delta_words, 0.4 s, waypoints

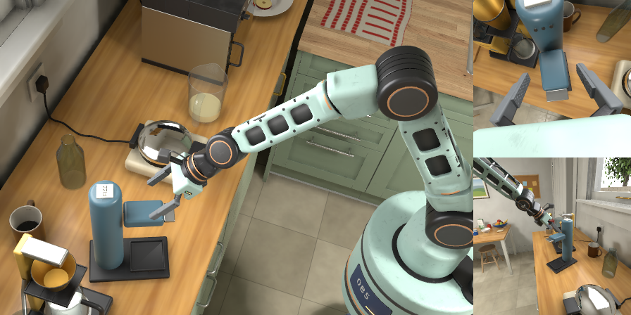R -37 1188 797, -64 77 -8, -13 0 99, 80. Camera 1469, 10 78 61, 99 -13 0

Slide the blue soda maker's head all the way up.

R left 58 down 67 near 9
